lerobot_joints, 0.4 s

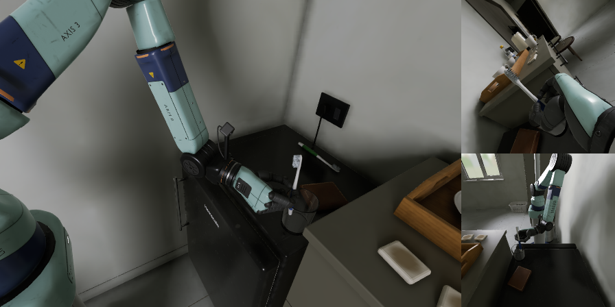R joints -27 60 -18 111 80 -64 76, 561 -104 125, 91 -36 -19, -36 -93 0, 2, tips 18 34 107, 18 57 108, 6 44 68, -10 42 60, -22 40 55. Camera 209 -358 512, 45 67 -59, 85 -52 6
{"j1.pos": -27.2, "j2.pos": 60.2, "j3.pos": -18.1, "j4.pos": 110.5, "j5.pos": 80.5, "j6.pos": -64.0, "j7.pos": 75.8, "grip.pos": 2, "thumb_x.pos": 17.8, "thumb_y.pos": 33.6, "thumb_z.pos": 106.5, "index_x.pos": 18.4, "index_y.pos": 57.0, "index_z.pos": 108.4, "middle_x.pos": 6.2, "middle_y.pos": 43.9, "middle_z.pos": 67.5, "ring_x.pos": -9.6, "ring_y.pos": 41.6, "ring_z.pos": 60.1, "little_x.pos": -21.7, "little_y.pos": 40.5, "little_z.pos": 54.6}

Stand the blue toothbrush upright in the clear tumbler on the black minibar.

{"j1.pos": -26.9, "j2.pos": 63.8, "j3.pos": -17.3, "j4.pos": 109.0, "j5.pos": 80.5, "j6.pos": -64.6, "j7.pos": 78.0, "grip.pos": 0, "thumb_x.pos": 17.8, "thumb_y.pos": 35.7, "thumb_z.pos": 105.5, "index_x.pos": 18.7, "index_y.pos": 54.0, "index_z.pos": 107.0, "middle_x.pos": 6.2, "middle_y.pos": 44.2, "middle_z.pos": 67.1, "ring_x.pos": -9.6, "ring_y.pos": 41.7, "ring_z.pos": 60.1, "little_x.pos": -21.6, "little_y.pos": 40.5, "little_z.pos": 54.7}
